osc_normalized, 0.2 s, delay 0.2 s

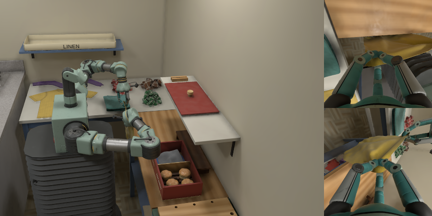R 351 111 138, 8 79 -61, 66 41 62, 0, tips 0 -6 147, 5 2 148, -4 8 149. L 352 322 141, 8 -26 -96, 48 -83 27, 0, tips 0 5 148, 6 -3 149, -7 -5 148. Base. Camera 127 -1540 1156, 22 85 -49, 97 -22 4

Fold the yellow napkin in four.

[0.002, 0.001, -0.001, 0.000, -0.004, -0.003, 0.52, 0.000, 0.000, 0.000, 0.000, 0.000, 0.000, 0.000, 0.000, 0.000, 0.000, 0.000, 0.000, 0.000, 0.000, 0.000, 0.52, 0.000, 0.000, 0.000, 0.000, 0.000, 0.000, 0.000, 0.000, 0.000, 0.000, 0.000, 0.000]
